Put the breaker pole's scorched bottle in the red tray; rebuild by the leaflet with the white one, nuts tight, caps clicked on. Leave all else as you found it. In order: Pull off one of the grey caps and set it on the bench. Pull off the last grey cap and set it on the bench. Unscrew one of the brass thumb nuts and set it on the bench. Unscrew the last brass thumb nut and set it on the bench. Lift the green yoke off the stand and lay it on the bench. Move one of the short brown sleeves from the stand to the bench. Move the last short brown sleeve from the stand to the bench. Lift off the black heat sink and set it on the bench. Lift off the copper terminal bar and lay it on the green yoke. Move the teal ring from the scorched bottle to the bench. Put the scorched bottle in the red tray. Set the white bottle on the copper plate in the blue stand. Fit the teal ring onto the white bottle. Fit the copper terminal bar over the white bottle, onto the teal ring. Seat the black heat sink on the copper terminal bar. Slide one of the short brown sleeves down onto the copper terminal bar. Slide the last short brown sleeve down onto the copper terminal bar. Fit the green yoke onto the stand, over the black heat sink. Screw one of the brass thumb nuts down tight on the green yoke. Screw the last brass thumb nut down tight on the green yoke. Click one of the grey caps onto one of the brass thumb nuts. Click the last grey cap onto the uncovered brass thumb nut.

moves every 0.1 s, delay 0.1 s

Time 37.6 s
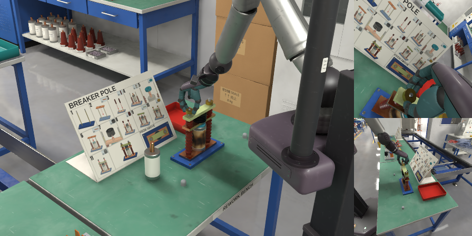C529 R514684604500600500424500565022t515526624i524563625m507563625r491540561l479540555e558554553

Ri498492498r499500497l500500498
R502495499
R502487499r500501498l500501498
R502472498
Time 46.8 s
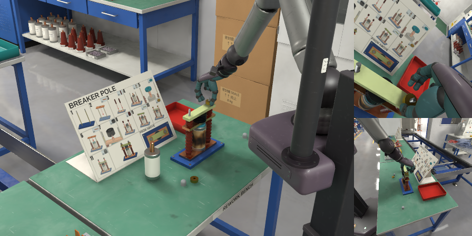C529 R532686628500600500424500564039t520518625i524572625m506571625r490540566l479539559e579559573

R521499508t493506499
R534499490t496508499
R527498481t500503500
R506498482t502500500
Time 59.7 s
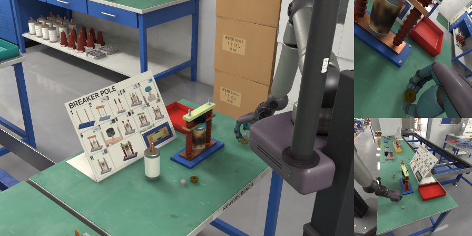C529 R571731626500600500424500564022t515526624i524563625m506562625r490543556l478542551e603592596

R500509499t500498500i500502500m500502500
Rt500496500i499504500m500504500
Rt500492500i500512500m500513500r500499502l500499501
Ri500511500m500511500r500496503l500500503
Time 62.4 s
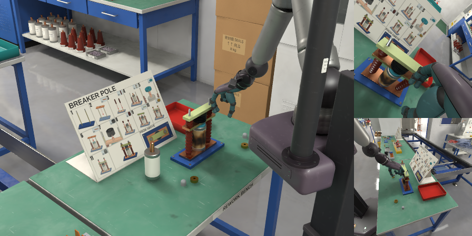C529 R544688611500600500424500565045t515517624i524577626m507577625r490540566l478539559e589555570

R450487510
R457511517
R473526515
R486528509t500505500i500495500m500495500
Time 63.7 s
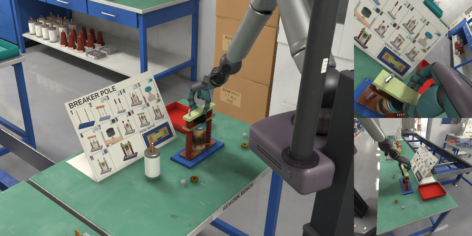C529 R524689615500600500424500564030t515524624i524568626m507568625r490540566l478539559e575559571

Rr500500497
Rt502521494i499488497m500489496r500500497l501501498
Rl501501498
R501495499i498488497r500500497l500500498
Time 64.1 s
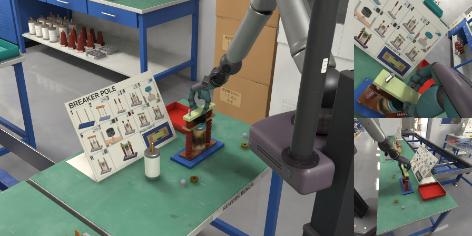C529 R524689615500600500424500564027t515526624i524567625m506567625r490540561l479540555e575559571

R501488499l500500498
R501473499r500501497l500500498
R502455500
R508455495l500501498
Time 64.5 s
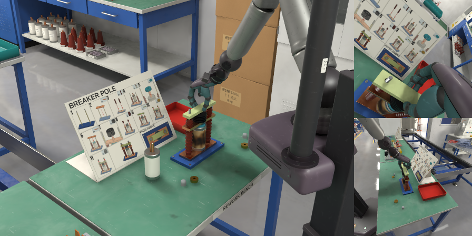C529 R524685615500600500424500564027t515525624i524567625m507567625r491541558l479540553e577557570

R518473487r499501498
R527503478
R531529473
R532546472m499490497r500502499l500501500
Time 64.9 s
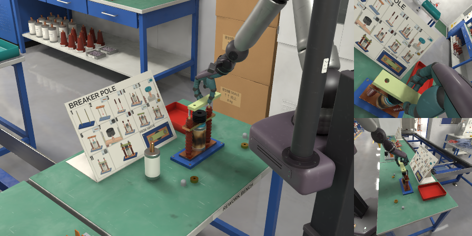C529 R529678611500600500423500564027t515525624i524567625m507567625r490542556l478541551e586551564

R532555473e462525518
R530559476
R527562479
R523565482
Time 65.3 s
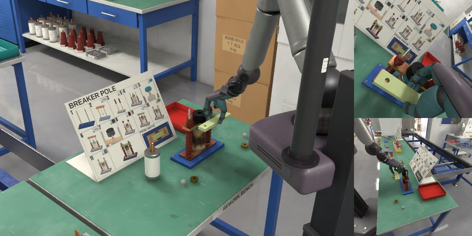C529 R539696602500600500423500564027t515525624i523567625m506567625r490543556l478542551e576557569

R518567486
R513568490
R509567493
R506560495
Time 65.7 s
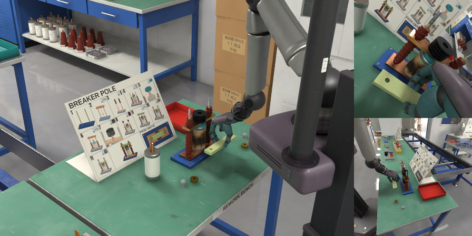C529 R544718598500600500423500564027t515525624i523567626m506567625r490543556l478542551e566576581

R504546496
R502531498t501511497i499494498m500495498
R501517499t500501500i500499500m500499500
R501509499t500498500i500502500m500502500
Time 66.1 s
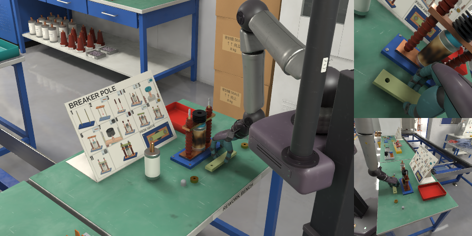C529 R545733597500600500424500564028t515525624i523567625m506567625r490543556l478542551e562593588

R501503499t500496500i500504500m500504500
Rt500492500i500510500m500510500r500499502l500499501
Rm500508500r500496503l500500503
Rt500496500i500505500r500499505l500499504
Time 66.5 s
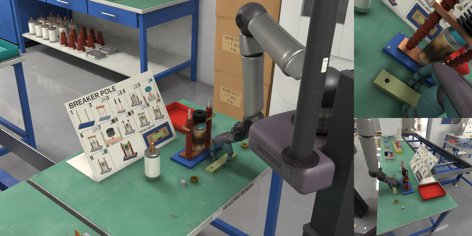C529 R545734597500600500424500564041t515518624i523575626m506575626r490542557l478541552e561596588

Rr500499503
R501498500t500501500r500501505l501497504
R501492500l501498503
R501483500i500499500r500499505l501499504
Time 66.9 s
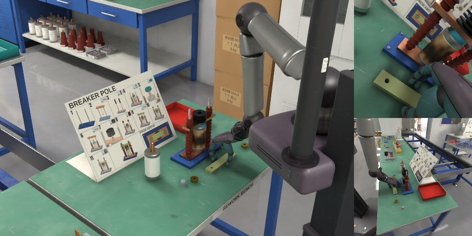C529 R545734597500600500424500564046t515517624i523577626m506577625r490541562l478539557e561596588

R501467501t501506499i500497499m500497499r500499502l500500502
R501452503t500503500i500497500m500497500r500499502
R501440508t501506499i500497499m500497499r499500500
R501435512t500499500i500501500m500501500r500500501
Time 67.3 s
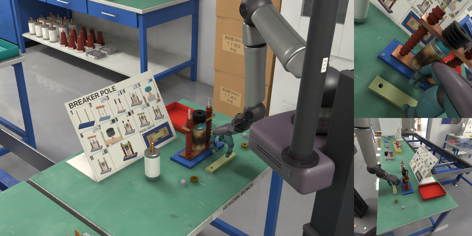C529 R545723598500600500424500564039t515520624i523575625m506575625r490540566l478539559e563587586

R501434517i500499500m500499500
R501435521i500500501m500500501
R501436525
R500438530
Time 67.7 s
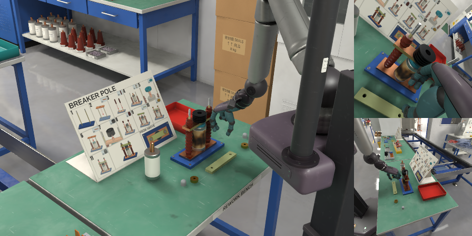C529 R545702603500600500424500564039t515520624i523574626m506574625r490540566l478539559e573566577

R497440533
R494442535
R488447535
R482452535
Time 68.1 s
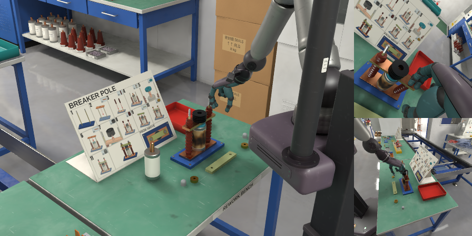C529 R543683614500600500423500564040t515520624i523574626m506574626r490540566l478539559e590554569

R478475532
R476504528
R479534519
R485551510
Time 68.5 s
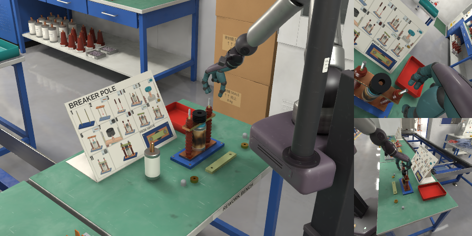C529 R537677624500600500424500565040t515520624i523574626m506574626r490540566l478539559e606557573

R493549504
R499538501t500502501i500496500m500497500
R501525501t500504501i500494500m500494500
R502515500i500494500
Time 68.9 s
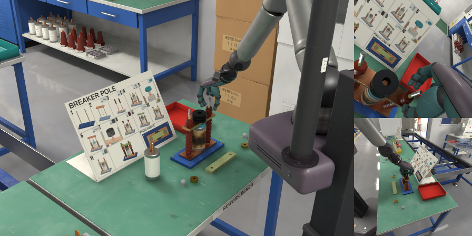C529 R534692626500600500424500564037t515520624i523572626m506573626r490540566l478539559e587563578

R501508499t500506500i500494500m500494500
Rt500506500i500494500m500494500
Rt500506500i500493500m500494500
Rt500506500i500493500m500494500
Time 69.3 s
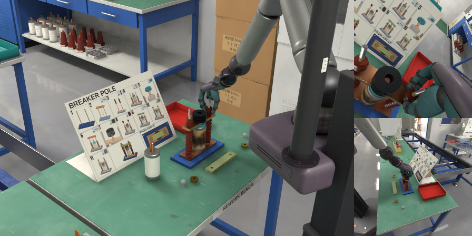C529 R534695626500600500423500564022t515527625i523564626m506565626r490540566l478539559e582565579

Rt500501499i500498499m500497499
Rt500507497i500496498r500500499
Rt501515495i499494497m500495497r500500497l501501498
Rt502520494i499491497m500492496
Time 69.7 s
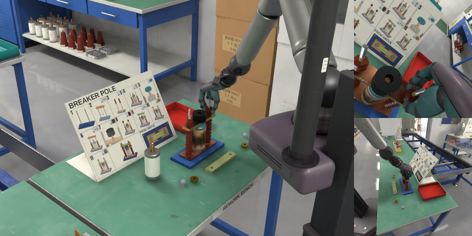C529 R534695626500600500424500564019t515528624i524561625m506563626r490540566l478539559e582565579

Rt502518495r500500497l501501497
Rr500500497
R501497500r500500497l500500498
R501490500r500500497l500500498
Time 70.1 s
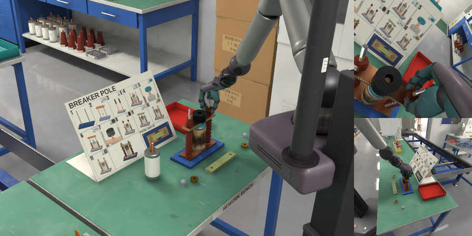C529 R534695626500600500424500564017t515530624i525561625m506563625r490540562l479540556e582565579

R501479500
R501462499r500500497l500501498
R501448499
R502436499t503517495i498492498r500501498l500501498
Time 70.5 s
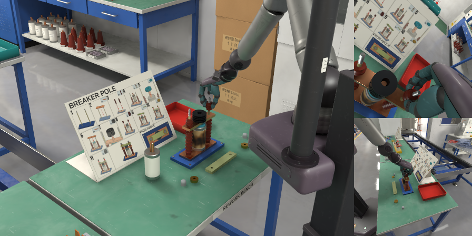C529 R534688626500600500424500564017t515530624i525561625m506562625r490540559l479541553e587562578

R507441498
R520469496
R531505492r499501499l500501499
R537537490
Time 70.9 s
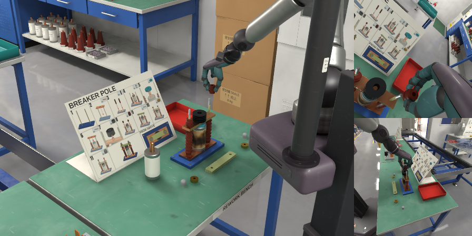C529 R537672626500600500424500565017t516530624i524561626m506562625r490541557l478541552e611559574

R537552490
R535558491i498491497r500501499
R534559492
R533560493
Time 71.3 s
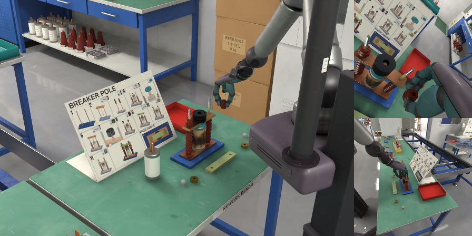C529 R548689623500600500423500564017t516530624i524561626m506562625r490542556l478542551e601559576

R531562494
R527564494
R523565495
R518566495
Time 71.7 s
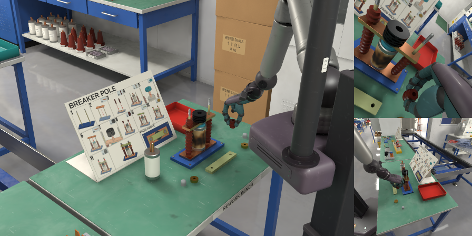C529 R558712621499600500423500564017t516530624i524561626m506562625r490542556l478542551e592575588

R514561496
R508549497
R504535498t501511497i499494498m500495498
R502521499t500503500i500499500m500499500
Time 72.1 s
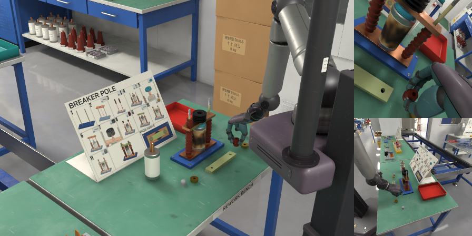C529 R562728620500600500423500564017t516529624i524561626m506562625r490542556l478542551e590588594

R501511499t500498500i500502500m500502500
Rt500497500i500504500m500504500
Rt500494500i500509500m500506500r500500501l500500501
Rt500491500i500512500m500509500r500500503l500498503
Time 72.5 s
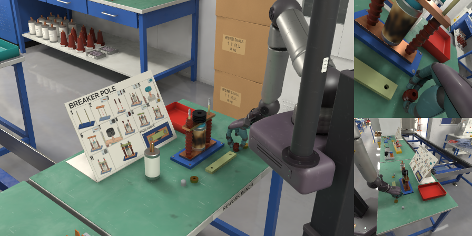C529 R562732620500600500424500564024t515526624i524564626m506566625r490542556l478542551e589594596

Rt500494500i500508500r500499504l501497505
Rr500498507l500499504
Rr500500504l500500502
R499494498r500501503l500500502
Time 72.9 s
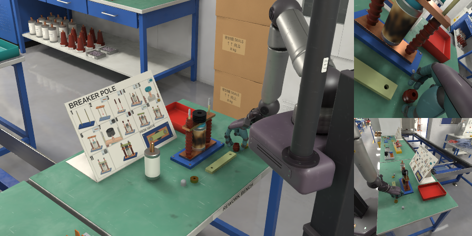C529 R562732620500600500424500564039t515520624i524574626m506574625r490540562l478540556e589594596

R497487498r500500502
R492471496r500500502
R487456495l501500501
R483443494r500499501l501500501
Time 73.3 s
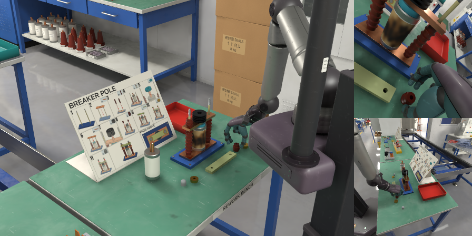C529 R560725619500600500424500565039t515519624i524574626m506574625r490541565l478540558e588587593

R482436492r500499501
R480434491l500499501
R478433491
R473436489
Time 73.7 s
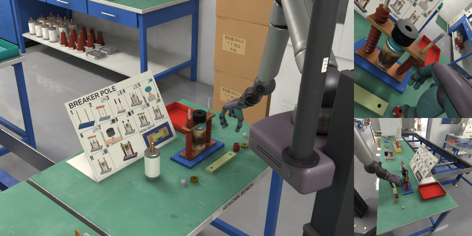C529 R554707617500600500424500565039t515519624i524574626m506574625r490540566l479539559e588572586

R467439487
R460445485
R454451483
R448459480
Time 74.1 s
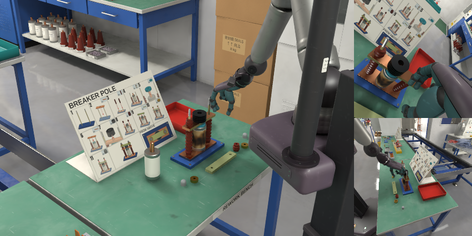C529 R543688614500600500424500565039t515519624i524574626m506574625r490540566l478539559e589557572

R443466478
R441481477
R441497478
R453520483
